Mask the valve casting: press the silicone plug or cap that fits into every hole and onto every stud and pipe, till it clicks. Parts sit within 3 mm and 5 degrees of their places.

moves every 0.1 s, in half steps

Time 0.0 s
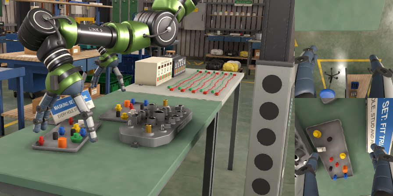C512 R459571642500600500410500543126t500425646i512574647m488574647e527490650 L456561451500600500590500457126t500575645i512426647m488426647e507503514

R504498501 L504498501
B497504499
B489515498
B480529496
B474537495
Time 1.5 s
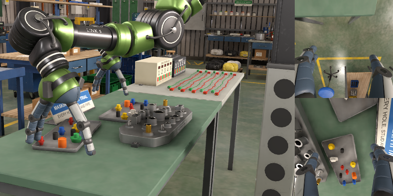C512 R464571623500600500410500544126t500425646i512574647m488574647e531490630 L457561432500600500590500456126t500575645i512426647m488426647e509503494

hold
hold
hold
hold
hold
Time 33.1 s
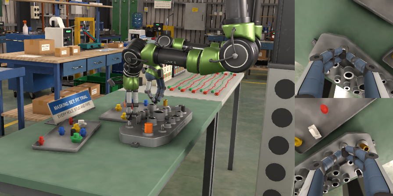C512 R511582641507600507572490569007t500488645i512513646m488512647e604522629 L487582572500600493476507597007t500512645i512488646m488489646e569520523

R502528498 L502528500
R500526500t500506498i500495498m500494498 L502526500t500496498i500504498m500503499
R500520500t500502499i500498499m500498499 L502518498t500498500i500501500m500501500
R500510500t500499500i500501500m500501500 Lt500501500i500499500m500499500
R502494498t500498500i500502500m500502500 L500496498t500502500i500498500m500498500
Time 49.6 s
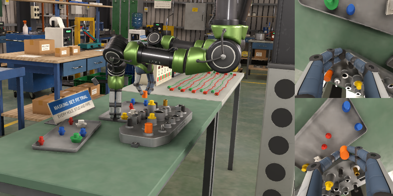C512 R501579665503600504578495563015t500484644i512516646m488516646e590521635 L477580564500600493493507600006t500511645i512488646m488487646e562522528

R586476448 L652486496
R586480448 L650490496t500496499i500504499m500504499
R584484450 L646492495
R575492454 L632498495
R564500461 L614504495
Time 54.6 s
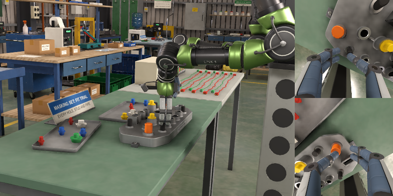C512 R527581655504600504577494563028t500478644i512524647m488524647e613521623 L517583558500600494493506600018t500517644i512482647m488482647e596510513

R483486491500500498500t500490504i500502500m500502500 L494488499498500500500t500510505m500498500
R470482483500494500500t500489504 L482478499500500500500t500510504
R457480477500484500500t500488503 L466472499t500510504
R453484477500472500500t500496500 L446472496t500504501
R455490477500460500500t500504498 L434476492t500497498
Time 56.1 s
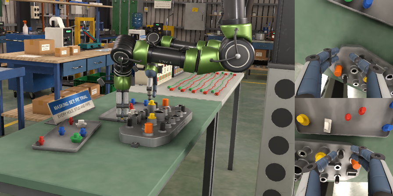C512 R505580645500600505512495599034t500474646i512525647m488525647e591521633 L479578554501600495489505599024t500522646i512480647m488480647e568521528

R464508483500446500500 L415510489500496502500
R464508483500446500500 L415510488
R464510481498448500500 L415512488502496502500
R464510481498448500500 L415512489
R464512481498448500500 L415514489502496500500
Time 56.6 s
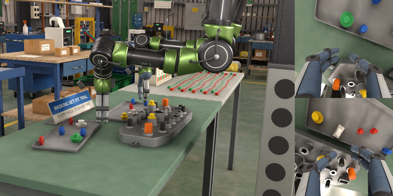C512 R498582641499600504477496597034t500474646i512525647m488525647e580519635 L463581552500600495487505599024t500522646i512480647m488480647e553522530

R464512483498448500500 L415516489
R462514480498448500500 L419518490500496500500
R464516481500448500500 L423520491
R466518481500454500500 L431522490
R470518483500460500500 L441522491
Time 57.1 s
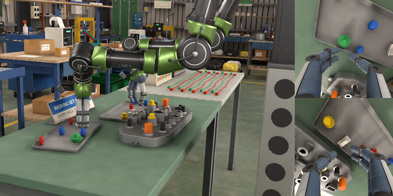C512 R491585638498600503446496584034t500474646i512525647m488525647e568515636 L447585550501600495485505599024t500522646i512480647m488480647e537520531

R477520489500472500500 L458520494
R485520492500480500500 L474518496
R492516497 L488512498
R496510497 L498508500
hold
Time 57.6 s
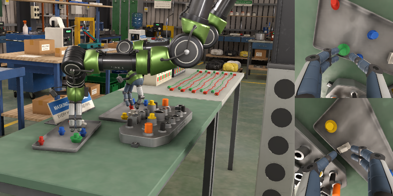C512 R488588636498600503437496578034t500474646i512525647m488525647e562513635 L442588549501600495485505599024t500522646i512480647m488480647e531519531

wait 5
L502498502
hold
hold
R504508503 L504506501500498500500
R506518503498500500500 L504516501
R506526503 L504524501502498500500
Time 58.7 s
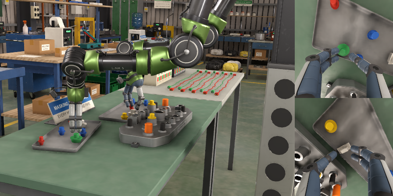C512 R488589636498600503437496578034t500474646i512525647m488525647e561512635 L443589550501600495484505599024t500522646i512480647m488480647e531519531

R504528503 L502526500
R502522500 L502524500
R502518500t500504500i500496500m500496500 L502518500t500496500i500504500m500505500
Rt500508500i500493500m500493500 Lt500495500i500505500m500506500
R502508500t500504499i500497499m500497499 L502506500t500495500i500505500m500506500
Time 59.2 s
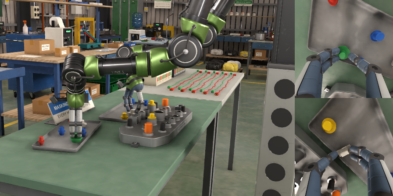C512 R488594636498600502437497578027t500478646i512522647m488522647e560512636 L443593550501600496484504599018t500519646i512483647m488483647e530519531

Rt500503500i500498500m500497500 Lt500495500i500505500m500506500
Rt500505500i500496500m500495500 Lt500495500i500505500m500505500
Rt500504500m500496500 Lt500499499i500501499m500502499
R504498501t500499500i500496500m500496500 L504498501t500496498i500503499m500504498
R502486500t500502499i500499500m500499500 L504490501t500495497i500503498m500504497
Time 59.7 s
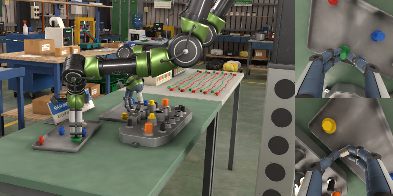C512 R488594636498600502437497578019t500481646i512518647m488516646e560512636 L443594550501600496484504599010t500515645i512487646m488488647e530519531

R504472501t500506498i500497499m500498499 L504476503t500493497i500505498m500505498
R510454501500508500500t500509497i500496498m500496498 L513462508m500505498
R520444503500516500500t500506499m500497499 L526450518500502500500t500493498i500505498m500506498
R531442507500528502500t500503499i500497499m500497499 L546448531500504500500
R543444508500538502500t500496502i500502501m500502501 L566448546500508500500
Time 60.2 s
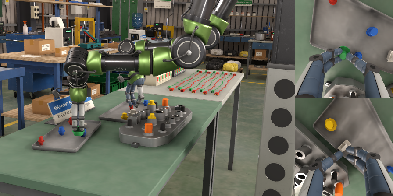C512 R490587637498600502442497582008t500488643i512514645m488513645e565514635 L445588552501600496485504599008t500513644i512488646m488489646e534520531

R545456509500540502500t500496502i500503502 L568460548500508500500
R533470507t500498501i500502501m500502501 L551474536
R520486503500516500500t500503499i500498500m500498500
Rt500507497i500495498m500495498
Rt500498501i500500501m500501501
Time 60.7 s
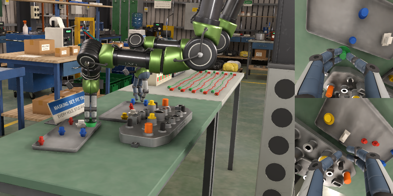C512 R495581638498600503457496590008t500488644i512514646m488512645e573517635 L454583558500600496488504599008t500513645i512488646m488489646e541521532

Rt500496502i500501501m500502501
hold
Rt500497500i500502500m500503500
R498498500t500489500i500510500m500511500 L504492501
R488500498500502500500i500510500 L502486500
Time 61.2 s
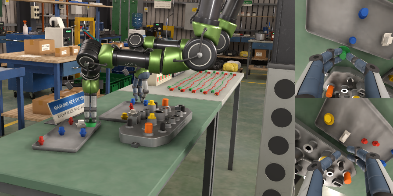C512 R495581638498600503458496591018t500482645i512517647m488517646e574517635 L454583558501600496488504599008t500513645i512488646m488489646e541521532

R484502498500510500500 L506476503
R486502498500520500500 L509470507
R492502499500532500500 L524466516500502500500
R496502499500542500500 L539468526500504500500
R496502499500548500500 L551472536500508500500
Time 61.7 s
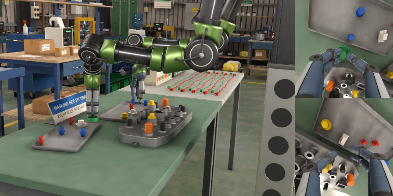C512 R492582638499600503470496595034t500474646i512525647m488525646e573517635 L456578560501600496489504599008t500513645i512488646m488489646e544521531

R496504497500552502500 L559478541500510500500
R496504497500554502500 L562482544500510500500
R496504497500554502500 L564486544500510500500
R496502499500554500500 L564488546500512500500
R496504499500554500500 L564490546500512500500
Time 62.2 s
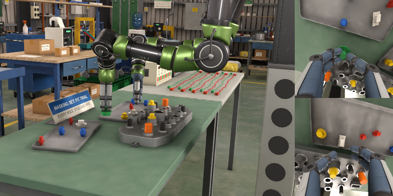C512 R491583637500600504505496600034t500474646i512525647m488525646e577518635 L467574568500600496495504600008t500513645i512488646m488489646e552522530

R496502499500554500500 L564492546500512500500
R496502497500554500500 L566492544500512500500
R496502497500554502500 L566494544500514500500
R496504497500554502500 L566494544500514500500
R496502499500554502500 L564496546500514500500
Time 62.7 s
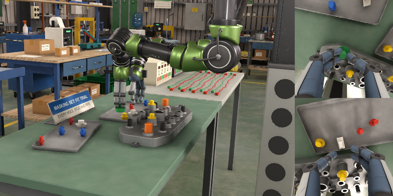C512 R490583637501600503540496592034t500474646i512525647m488525646e581519634 L479573577499600495504505600008t500513645i512488646m488489646e559522528

R496504499500554500500 L564496546502514498500
R498504500500554500500 L564496546502512498500
R496504497500556500500 L564496546502512500500
R496504497500556500500 L566498544500512500500
R496504497500554502500 L566498544500514500500
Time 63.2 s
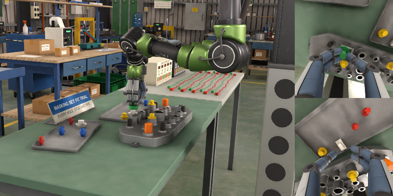C512 R489584637503600503570496572034t500474646i512525647m488525646e585520632 L491573585499600496512504599008t500513645i512488646m488489646e563521524

R496502499500554502500 L566500544500514500500
R496502499502554502500 L564502544500512500500
R496504499502554500500 L564502546500512500500
R496504497500554500500 L564504546500512498500
R496504497500554500500 L564506544500512498500
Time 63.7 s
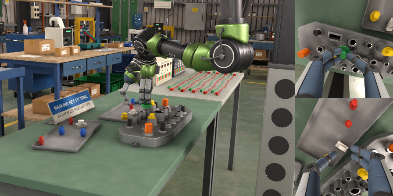C512 R488585637503600502590496543034t500474646i512525647m488525646e588521631 L503573594499600495521505598008t500513645i512488646m488489646e563521521

R496504497500552502500 L562508544502510500500
R496504499500550502500 L557510539502510500500
R496504497500544502500 L552514534
R496506497500534500500 L539516526
R496510497500522500500 L524518516
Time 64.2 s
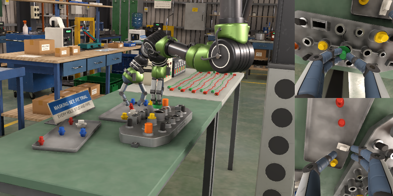C512 R487586636503600500599497512034t500474646i512525647m488525646e589521630 L513575601498600496526505596008t500513645i512488646m488489646e562521518

R496512499 L511514508500502500500
L506510503
hold
hold
R502500498
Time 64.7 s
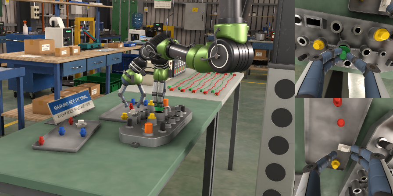C512 R487588637503600500600497507034t500474646i512525647m488525646e588521630 L515577603498600496527505596008t500513645i512488646m488489646e562521518

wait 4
L500498498
hold
hold
L502500498
hold
hold
R502510500500502500500
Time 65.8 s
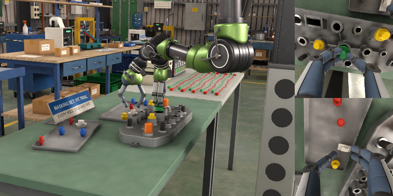C512 R487588636503600500600497508034t500474646i512525647m488525646e588521630 L515577602498600496527505596008t500513645i512488646m488489646e562521518

R502520498
R504528499
R502528498
R502522500
R502518500t500504500i500496500m500496500
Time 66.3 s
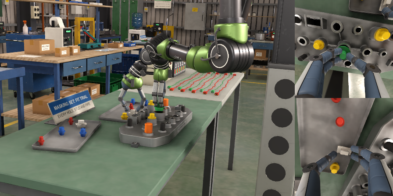C512 R487593636504600500600496507033t500474646i512525647m488525646e587521630 L515578602498600496527505596008t500513645i512488646m488489646e562521518

Rt500508500i500493500m500493500
R502508498t500504499i500497499m500498499
Rt500502500i500497500m500498500
Rt500505500i500495500m500496500
Rt500504501i500496501m500497501
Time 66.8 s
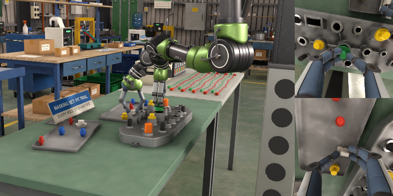C512 R487594636504600500600497507020t500481645i512518647m488519646e587521630 L515577602498600496527505596008t500513645i512488646m488489646e562521518

R502498500t500504500i500496500m500496500
R504488501t500501499i500499499m500499499
R504474501502498500500t500505498i500497499m500497499
R508456501502494500500t500508497i500495498m500495498
R516446500502486500500m500494499
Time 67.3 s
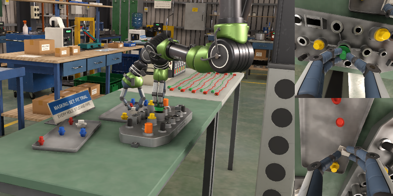C512 R487590636503600501600497508013t500485644i512514646m488518646e588521630 L515578602499600496527505596008t500513645i512488646m488489646e562521518

R528442502500474500500t500502499i500498499m500496499
R540444506500464500500t500501500m500495499
R551450508500456500500t500502499
R555456510500452500500t500504499i500499500m500494498
R559464509500450500500
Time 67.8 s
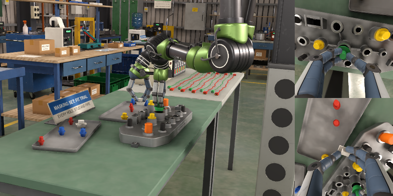C512 R495581638503600502595497532013t500485645i512513645m488517646e595522630 L515578602499600496527505596008t500513645i512488646m488489646e562521518

R559470509498448500500
R561476509500448500500
R561478509500448500500i500498500
R561482509500450500500i500499500 Li500506498m500505499
R561484509500450498500
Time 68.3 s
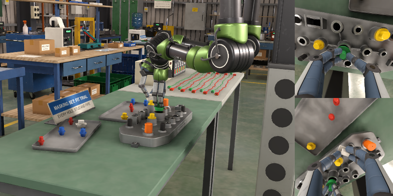C512 R507576640502600503578497562013t500485645i512513646m488517646e603522629 L515578602499600496527505596008t500513645i512488646m488488646e562521518

R559486509500450498500
R559488509500450498500
R561492511498450500500
R561492511498450500500
R563494509500450500500
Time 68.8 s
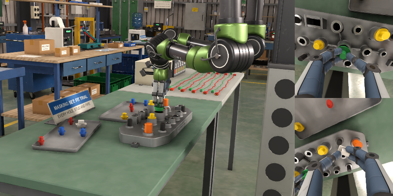C512 R518575642501600503554497584013t500485645i512513646m488517646e608522627 L515578602499600496527505596008t500513645i512488646m488489647e562521518

R565496510500448500500
R565500510500448498500
R567504510500450498500
R567508510500450498500
R567512510500452500500
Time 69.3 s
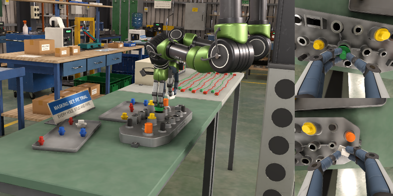C512 R530575644500600504523496597013t500485645i512513646m488517646e612521625 L515578602499600496527505596008t500513645i512488646m488489647e562521518

R561520509500456498500
R553524508500462500500
R538528504500472498500
R526530502500482498500
R512522500
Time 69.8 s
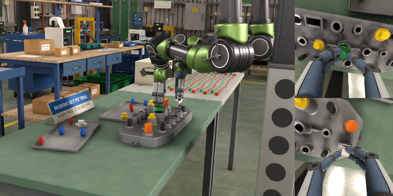C512 R538580645500600504502496600013t500485645i512513646m488517646e616521622 L515577602498600496527505596008t500513645i512488646m488489647e562521518

R506514501
hold
hold
hold
hold
R502502498500492502500 L500500498
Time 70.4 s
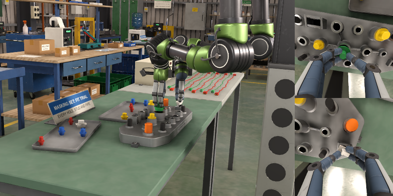C512 R539581645500600504501496600013t500485645i512513646m488517646e616521622 L515578602498600496527505596008t500513645i512488646m488489647e562521518

R502504498498484502500 L502502498502500500500
R503506496496478501500 L502504498504500499500
R505506497496476501500 L502506498
R504512499498482502500 L502510498
R504516499498488500500 L502516498
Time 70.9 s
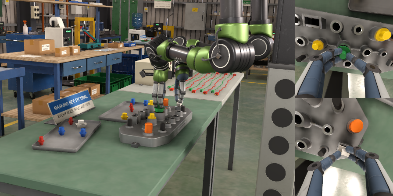C512 R539583645499600502488498599013t500485645i512513646m488517646e614521623 L515579602499600497527503596008t500513645i512488646m488489647e563521518

R502520498 L502520498
R500520498500498500500 L502520498
R500524498 L500524498
R500526498 L502526498
R502530500i500498499m500493498 L502528498
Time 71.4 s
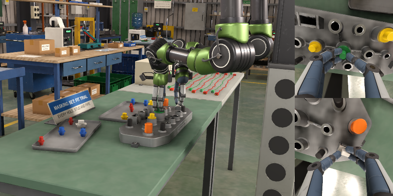C512 R539586645499600502487498599013t500485644i512512645m488518646e614521623 L515582602499600498527502596008t500513644i512488646m488488646e562521518

R502534500t500504499i500497499 L502532498
Rt500506498m500493499
Rt500506499
R502522502 L502518498
R502510502 L502508498
